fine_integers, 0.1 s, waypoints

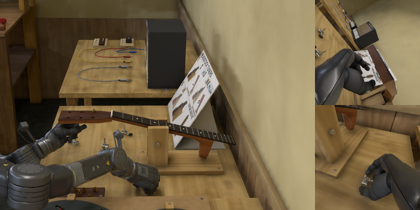R 669 -176 16, 12 52 -85, 97 -23 0, 20, tips 15 22 124, 16 71 125, 6 43 74, -10 40 66, -22 39 60. L 508 46 150, 95 -19 26, -19 -98 -1, 15, tips 15 -26 124, 15 -68 126, 6 -43 74, -10 -40 66, -21 -39 59. Base. Camera 295 -1468 865, 28 88 -39, 96 -30 2
66926,-17623,1644,-21412,-16895,-6134,1999,1535,2209,12447,1559,7075,12526,615,4340,7422,-984,4023,6616,-2159,3885,5976,50798,4580,15013,18236,-1902,23725,1520,1549,-2555,12401,1475,-6821,12592,622,-4328,7388,-976,-3998,6610,-2132,-3948,5936,0,0,0

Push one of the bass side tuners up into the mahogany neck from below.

67038,-17605,1428,-21420,-16884,-6144,1138,1534,2798,12447,1510,6662,12526,609,4322,7473,-1014,4025,6659,-2048,3889,5936,50724,4530,15024,18294,-1911,23688,1493,1548,-2535,12399,1459,-6775,12583,628,-4344,7345,-991,-3942,6478,-2120,-3962,5938,23,17,4
